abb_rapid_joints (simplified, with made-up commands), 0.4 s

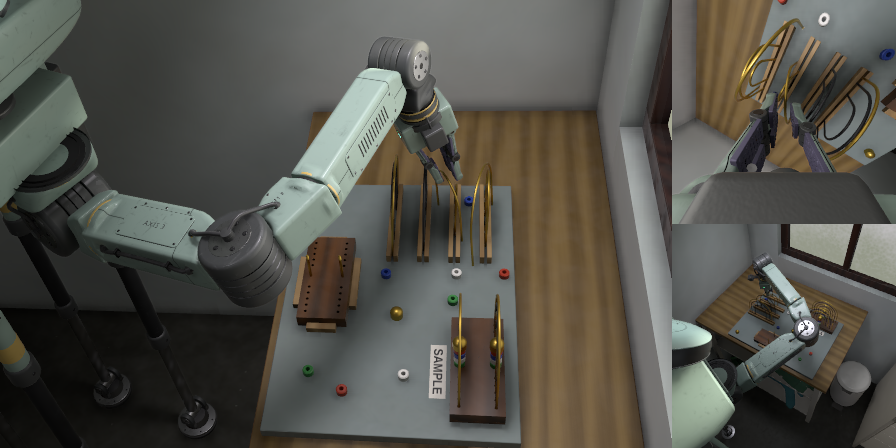R joints 13 102 -80 96 -87 87 -51, 685 355 153, 19 20 -96, -67 -69 -27, 16. Torso joints 553. Base. Camera 1046 -574 1126, -36 57 -74, 90 43 -10
MoveAbsJ [12.8,102.0,-79.5,96.0,-86.7,86.6,-51.1], v10, fine, tool0;
g_MoveTo 16.1;
Set_torso [552.7];
Set_base [0.0,0.0,0.0];

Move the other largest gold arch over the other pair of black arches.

MoveAbsJ [12.6,101.3,-80.4,96.2,-87.5,85.8,-50.9], v30, fine, tool0;
